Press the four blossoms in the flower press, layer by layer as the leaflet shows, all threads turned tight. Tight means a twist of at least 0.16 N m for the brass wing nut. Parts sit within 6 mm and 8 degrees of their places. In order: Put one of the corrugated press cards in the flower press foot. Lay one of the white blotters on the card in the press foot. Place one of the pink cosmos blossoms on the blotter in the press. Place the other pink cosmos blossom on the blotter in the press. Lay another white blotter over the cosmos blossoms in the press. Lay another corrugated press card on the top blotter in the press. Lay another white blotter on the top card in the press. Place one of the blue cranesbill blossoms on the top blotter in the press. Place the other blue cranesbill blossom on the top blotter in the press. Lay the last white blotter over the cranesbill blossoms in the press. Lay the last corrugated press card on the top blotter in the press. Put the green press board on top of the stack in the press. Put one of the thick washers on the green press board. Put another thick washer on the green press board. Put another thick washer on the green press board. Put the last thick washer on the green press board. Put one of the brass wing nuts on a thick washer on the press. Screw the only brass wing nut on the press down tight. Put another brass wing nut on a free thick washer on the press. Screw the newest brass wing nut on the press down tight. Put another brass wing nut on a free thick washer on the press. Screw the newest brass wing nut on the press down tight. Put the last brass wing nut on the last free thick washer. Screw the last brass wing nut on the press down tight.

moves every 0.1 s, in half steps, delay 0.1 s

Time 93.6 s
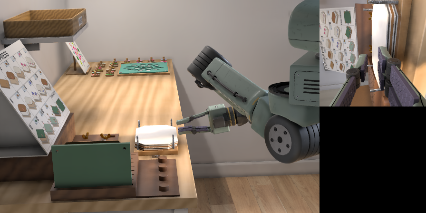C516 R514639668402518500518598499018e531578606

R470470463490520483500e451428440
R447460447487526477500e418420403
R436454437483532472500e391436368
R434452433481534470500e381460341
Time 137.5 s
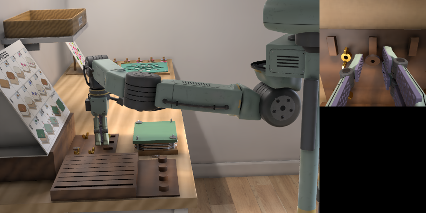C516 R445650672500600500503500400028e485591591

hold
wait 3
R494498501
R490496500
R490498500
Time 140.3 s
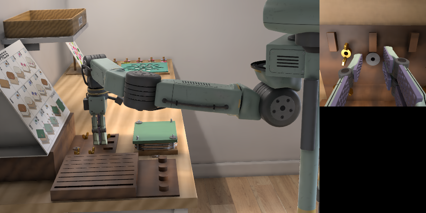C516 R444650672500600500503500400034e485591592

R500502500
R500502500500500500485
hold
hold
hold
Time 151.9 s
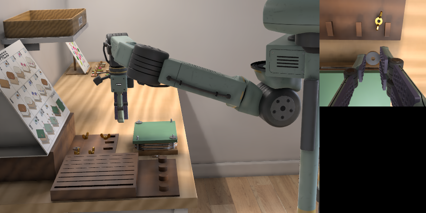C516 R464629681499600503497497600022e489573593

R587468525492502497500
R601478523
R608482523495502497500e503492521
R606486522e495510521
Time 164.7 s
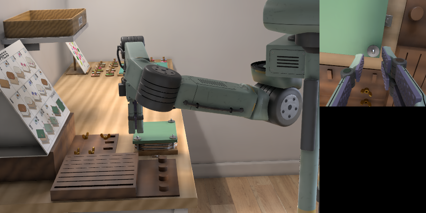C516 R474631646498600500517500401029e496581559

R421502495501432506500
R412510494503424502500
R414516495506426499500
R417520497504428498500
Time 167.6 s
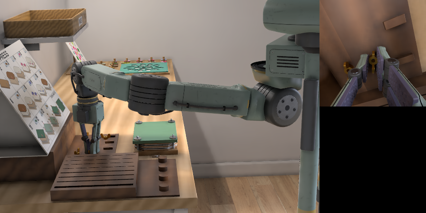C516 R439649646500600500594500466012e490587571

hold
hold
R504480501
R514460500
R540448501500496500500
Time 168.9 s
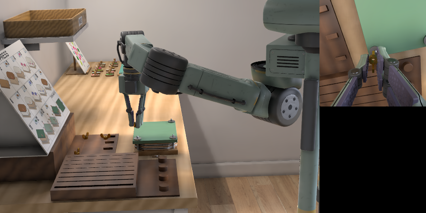C516 R481626647499600500598501483012e500571558

R608484501499472497500e511490488
R599490500499474497500e502502494
R578498500499480497500e494514498
R548512501499488497500e493514500
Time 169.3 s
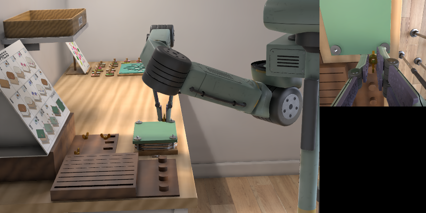C516 R501624646499600500600501500012e501571556

R521522502501494498500e496512499
R506516502501498498500
hold
hold
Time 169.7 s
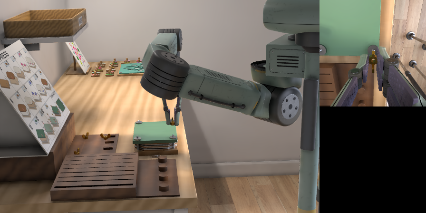C516 R504627647500600500600500503012e501573556

hold
R500518500
R500534500
R500538500
R500530500
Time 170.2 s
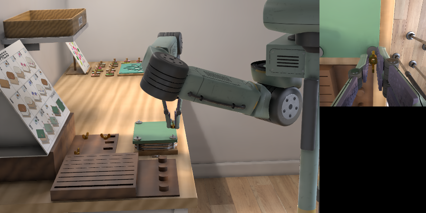C516 R504632647500600500600500503012e500575556

R500522500
R500518500500506500500
R500510500500538500500
R499508502500574500500
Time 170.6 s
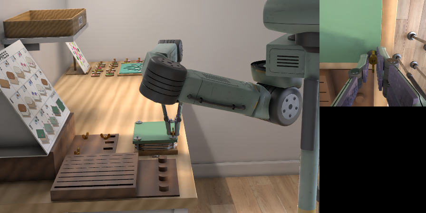C516 R504635646500600500600500502012e499576556

R502506501500592500500
R502506501501596498500
R502506501501598498500
R500506500500590500500
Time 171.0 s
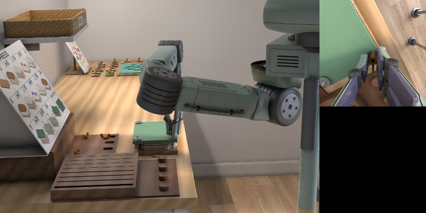C516 R504636647500600500578500438012e496586557

R500502500500558500500
R500496500
R500496500500504500500
hold
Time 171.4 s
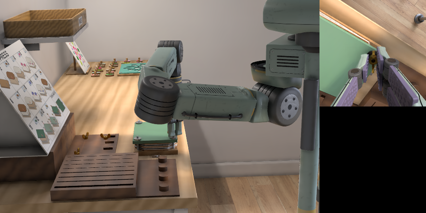C516 R504636647500600500553500415012e495588558

hold
R500496500500500500510
R500496500500500500507
hold
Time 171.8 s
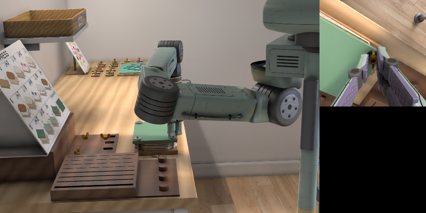C516 R504636647500600500553500415013e495588558

hold
R497498498
R492492494
R477492487
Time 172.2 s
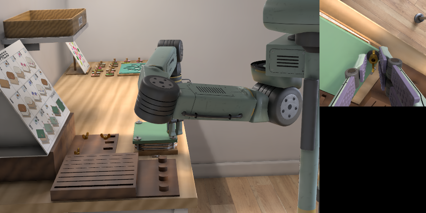C516 R504635647500600500553500415019e495588558

R461496479e513500477
R462500491500496500480e511484488
R478500521500486500500
R509500547500480500500
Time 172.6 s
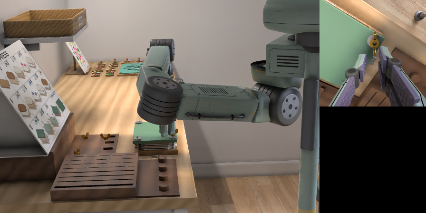C516 R498634644500600500554500416019e497587554

R539500560502478501500
R558500549503478499500
R564502527501476498500
R552500494503476499500
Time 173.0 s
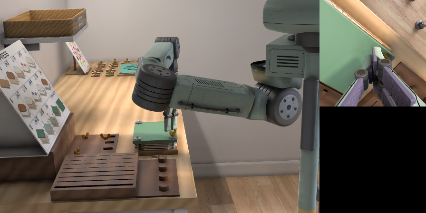C516 R505634654500600499567499426000e494581565

R534500468503476499500
R512500447501476498500
R483500435498476499500
R460502439498478499500
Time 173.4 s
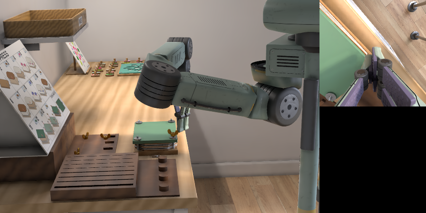C516 R511634647500600501579501439000e499580555

R447500454500478500500
R446500483500478500500
R454500515498476499500
R474502542498478499500
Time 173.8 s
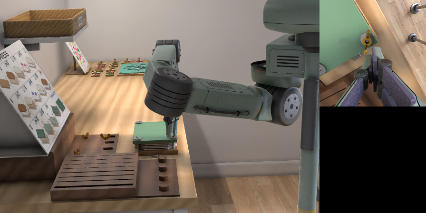C516 R501634639500600501587500451000e502582549

R493500563499478502500
R518500570501478503500
R540500566502476501500
R547500537502476501500
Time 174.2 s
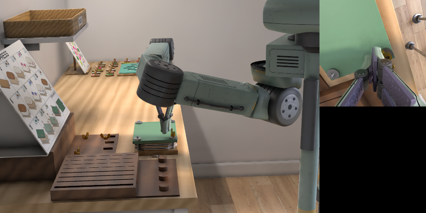C516 R499634650500600500594500466000e497577560

R549500507502478501500
R542500473501478498500
R527500446501476498500
R505500428500476500500
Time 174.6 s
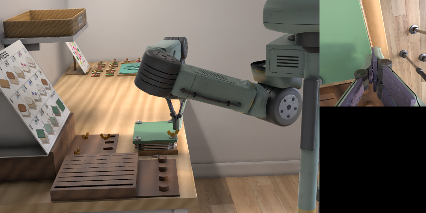C516 R509634651500600500599500485000e499573559

R485500429500478500500
R469500445498478499500
R456500472498478499500
R454500507498478499500
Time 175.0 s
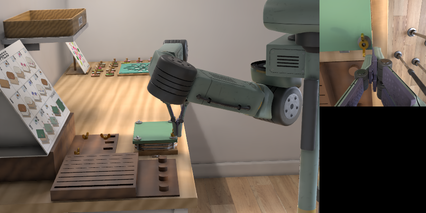C516 R506634639500600501600500501000e506575548

R457500538500478500500
R470500562499478502500
R487500576501476503500e454506575
R511500566501476503500e459518564
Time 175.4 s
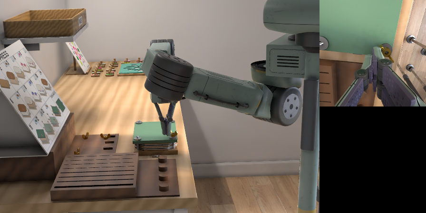C516 R498634647501600500598499518000e499573559

R531500543502478501500e476508542
R545500512502478501500
R553500483500478500500
R546500454500478500500
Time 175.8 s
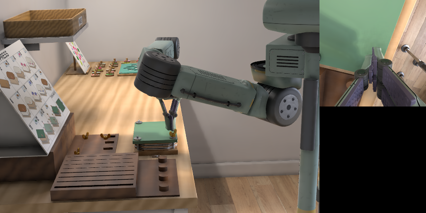C516 R503634654500600500595500532000e496574564

R533500433501478498500
R512500433501476498500
R488500443498478499500
R464500468498478499500
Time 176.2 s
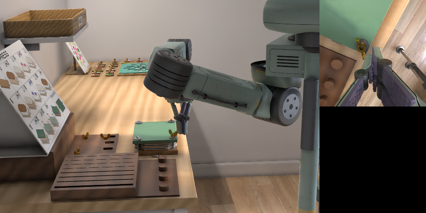C516 R511634643500600501588500547000e504572552

R450500500500478500500
R443500527500476500500
R446500551500476500500e460512552
R463502562499478502500e450524563
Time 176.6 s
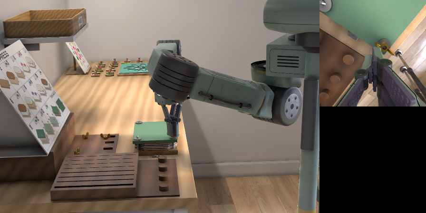C516 R502634641500600501579499561000e505572550

R490502561499478502500e461508561
R520500545501478503500
R545500523502478501500
R561500496500478500500e502498497
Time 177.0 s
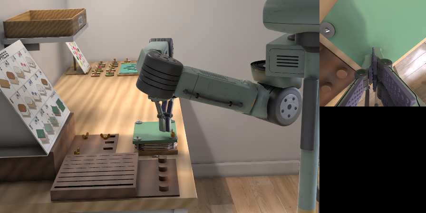C516 R498635652500600500567500574000e497574562

R565500469500478500500e505522475
R552500456501478498500e514522459
R528500451501476498500e524510451
R509500462500482500524
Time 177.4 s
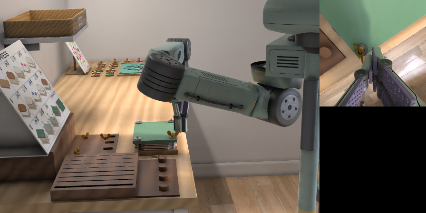C516 R511635647499600501553500585000e500575555

R501502481498492499500
hold
hold
hold
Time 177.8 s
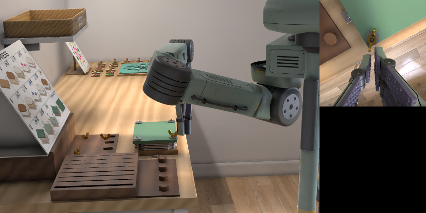C516 R512635643499600500547500588009e502575553

hold
hold
hold
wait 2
R479500510500510500500
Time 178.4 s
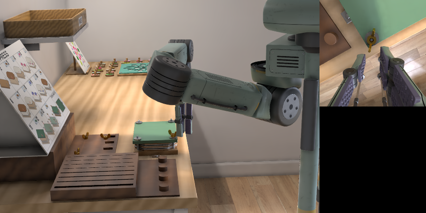C516 R512635643500600500548500588024e502575553

R459502518500520500500
R460508516500516500500
R476512510500506500476
R489510505
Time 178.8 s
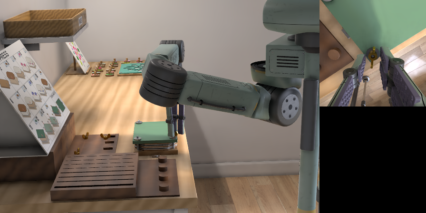C516 R505636646500600500556500583024e500577555

hold
hold
hold
hold
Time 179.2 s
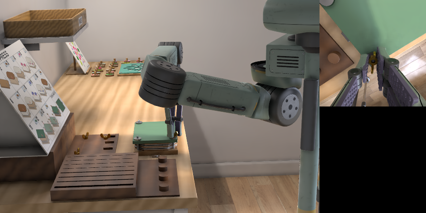C516 R504637646500600500556500583013e499578556

R500500500500506500500
R500500500500540500500
R500500500500578500500
R502500501500596500500
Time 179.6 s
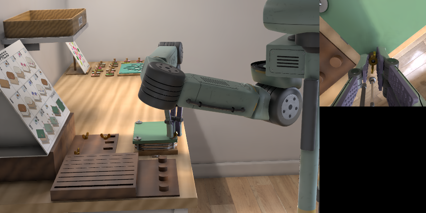C516 R504637647500600500571500571012e498579556

R502500501500598500500
R502500501500596500500
R502500501500598500500
R502500501500600500500e494518505
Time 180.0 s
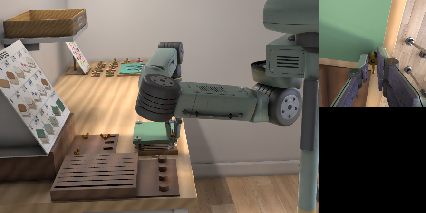C516 R504637646499600500600501498013e495589558

R501502503501594498500e500500500
R501502503501560498500
hold
hold
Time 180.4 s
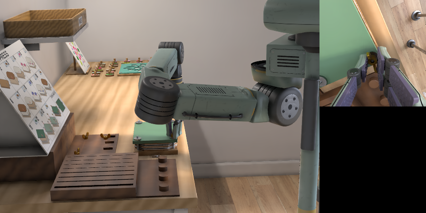C516 R505637647500600500590500456015e495588558

hold
R497502501500504500513
hold
hold
R499500502501500498500
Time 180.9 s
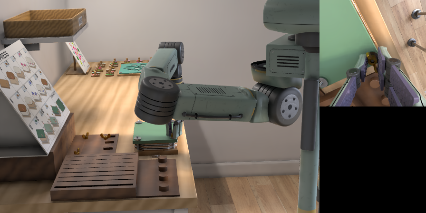C516 R504637647499600500589500455019e495589558

hold
hold
hold
hold
R500478500
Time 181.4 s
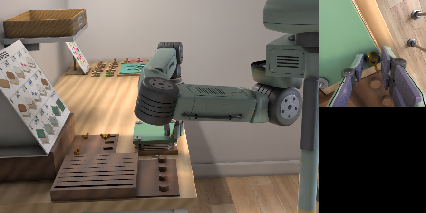C516 R504637647500600500589500455028e495589558

R497458501500500500503
R484454509
R468464519e502460516
R439474533500498500500e499454526
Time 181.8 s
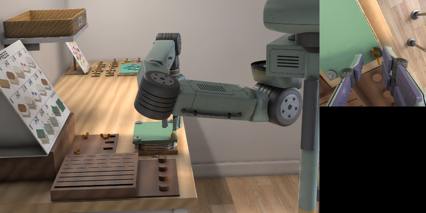C516 R502629648500600501589500455031e495586559

R415484544e489472541
R401496549
R399504550501498503500
R396512550499498504500
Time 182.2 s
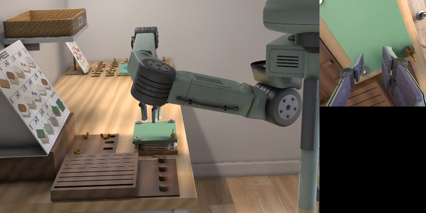C516 R484626657501600500590499456031e493579567

R394516549499498504500
R397518548499498504500
R396520550499498504500
R397520551499498504500
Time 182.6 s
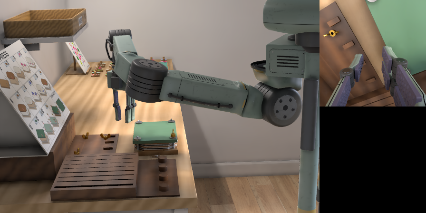C516 R462629667499600499590500457031e489581580

R399522552501498503500
R400524555502496501500
R402526555
R417530547502498501500
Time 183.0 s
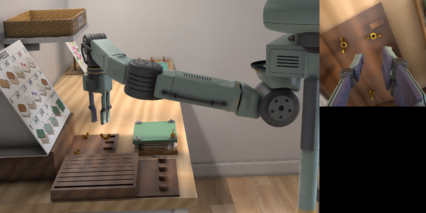C516 R441634678500600499591500459031e486585599

R431534540502498501500
R459536525
R480534511
R493520503
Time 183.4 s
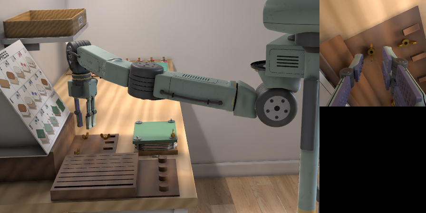C516 R429641685500600500592500460031e486590616

hold
R502502501500500500500
hold
R500504500
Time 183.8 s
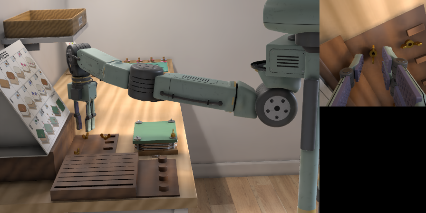C516 R429642686500600500592500460031e486590616

R500516500500498500500
R500530500500496500500
R500536500500496500500
R500530500
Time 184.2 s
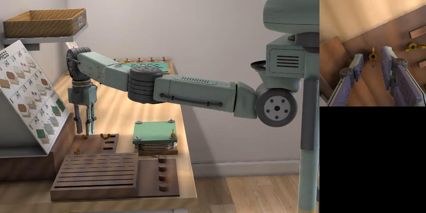C516 R429646686500600500592500462031e486592616

R500518500
hold
R500500500
R500500500500500500469
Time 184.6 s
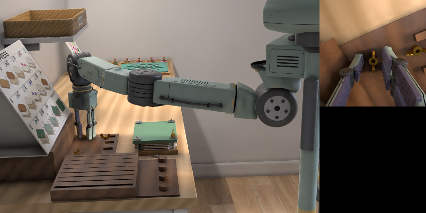C516 R429649686500600500593500462031e485594615

hold
hold
hold
hold
